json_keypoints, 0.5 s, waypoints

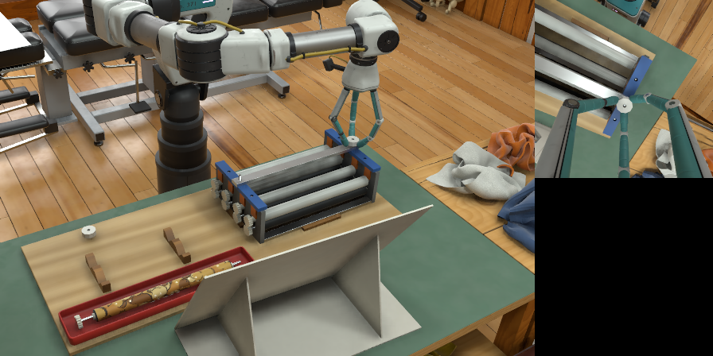R 502 205 125, 0 0 -100, 6 100 0, 22, tips 0 -17 198, 16 9 199, -15 9 199. Base. Camera 1524 -677 958, -69 44 -58, 51 86 4
{"arm": {"points": [501.1, 205.6, 245.4, 500.2, 184.4, 125.5, 502.9, 226.3, 125.4], "thumb": [0.0, -16.6, 198.4], "index": [16.2, 8.7, 199.0], "middle": [-14.8, 9.1, 198.8]}, "base": [0.0, 0.0, 0.000]}

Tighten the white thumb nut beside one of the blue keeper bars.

{"arm": {"points": [500.8, 205.9, 245.8, 510.7, 185.8, 125.8, 491.2, 226.6, 125.8], "thumb": [0.0, -17.9, 198.4], "index": [17.3, 8.8, 199.1], "middle": [-16.1, 9.5, 198.9]}, "base": [0.0, 0.1, 0.000]}
